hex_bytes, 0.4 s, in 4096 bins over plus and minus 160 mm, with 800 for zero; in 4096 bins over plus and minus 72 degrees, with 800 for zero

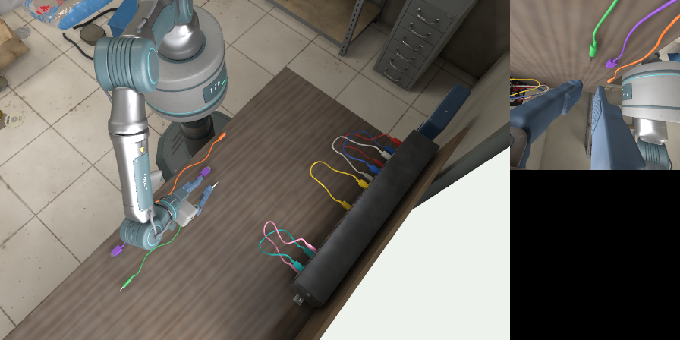R -148 965 358, 43 57 70, -78 -16 61, 22. Base. Camera 1067, 1 92 38, 100 -1 0

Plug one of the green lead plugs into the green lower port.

A027899E080078D801C17800800800
